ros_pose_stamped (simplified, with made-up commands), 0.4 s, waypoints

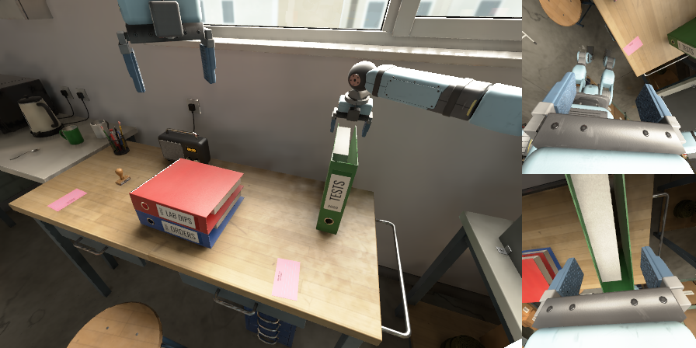R 651 -602 360, 10 -10 -99, -70 -72 0, 90. L 537 -78 607, 0 0 -100, 0 -100 0, 94. Camera 146 -37 700, 72 -34 -60, -43 -90 0
right_pose: {position: {x: 0.6510, y: -0.6018, z: 0.3601}, orientation: {x: 0.924, y: -0.376, z: 0.065, w: 0.025}}
right_gripper: {position: 0.0900}
left_pose: {position: {x: 0.5368, y: -0.0777, z: 0.6069}, orientation: {x: 1.000, y: 0.000, z: 0.000, w: 0.000}}
left_gripper: {position: 0.0940}

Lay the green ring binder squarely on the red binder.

right_pose: {position: {x: 0.6583, y: -0.6124, z: 0.2796}, orientation: {x: 0.926, y: -0.371, z: 0.065, w: 0.029}}
left_pose: {position: {x: 0.5368, y: -0.0776, z: 0.6069}, orientation: {x: 1.000, y: 0.000, z: 0.000, w: 0.000}}
